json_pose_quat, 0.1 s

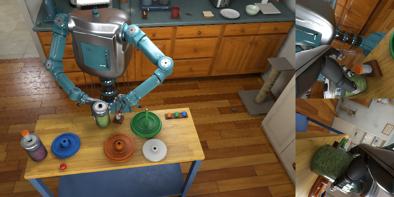R 420 146 80, 64 66 -38, -72 70 1, 89, tips 15 -7 124, 21 97 126, 5 98 126. L 374 242 135, 22 -38 -90, 87 50 0, 96, tips 16 11 123, 21 -103 125, 4 -106 125. Base. Camera 1230 649 1272, -65 -16 -75, -27 96 3
{"right": {"position": [0.420, 0.146, 0.080], "rotation": [0.513, -0.320, 0.766, 0.219], "gripper": 0.089, "thumb": [0.015, -0.007, 0.124], "index": [0.021, 0.097, 0.126], "middle": [0.005, 0.098, 0.126]}, "left": {"position": [0.374, 0.242, 0.135], "rotation": [0.193, 0.488, 0.844, -0.112], "gripper": 0.096, "thumb": [0.016, 0.011, 0.123], "index": [0.021, -0.103, 0.125], "middle": [0.004, -0.106, 0.125]}, "base": [0.000, 0.000, 0.000]}

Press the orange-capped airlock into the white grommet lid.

{"right": {"rotation": [0.513, -0.323, 0.765, 0.218], "gripper": 0.074, "thumb": [0.014, 0.014, 0.127], "index": [0.020, 0.076, 0.127], "middle": [0.005, 0.089, 0.126]}, "left": {"position": [0.373, 0.244, 0.127], "rotation": [0.193, 0.487, 0.844, -0.112], "thumb": [0.016, 0.012, 0.124], "index": [0.021, -0.105, 0.124]}}
